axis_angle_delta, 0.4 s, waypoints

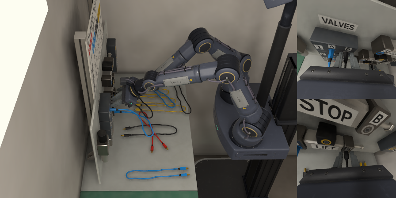R 673 -120 142, 74 -32 -60, -3 -90 44, 23. L 679 105 305, 73 -13 -67, -2 -98 18, 23. Base. Camera 553 1254 1466, -2 -71 -71, -100 2 0

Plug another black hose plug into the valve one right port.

right position: -0.1 0.1 0.0; rotation: -0.31 -0.78 0.54 0.3
left position: 0.1 0.1 -0.1; rotation: -0.10 -0.99 -0.08 0.1; gripper: 2.3
base: 0.0 0.0 0.0
